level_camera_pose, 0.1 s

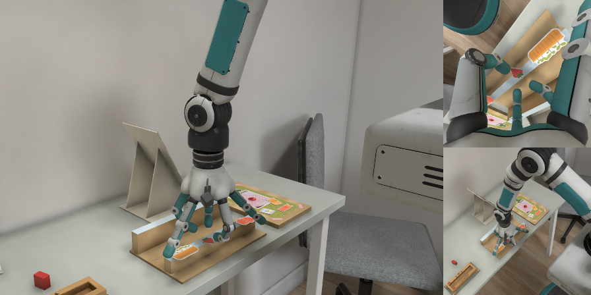R -19 402 751, 1 100 0, -60 0 80, 46, tips 0 -31 132, 113 -37 129, 18 25 132, -18 25 132, -112 -36 130. Base. Camera 451, 1 28 96, 100 -2 0
R495601438501600500440500580046t500500500i500500500m500500500r500500500l500500500 B500500500

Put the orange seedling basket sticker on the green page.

R488601431500600501441500581046i501500500l498499498
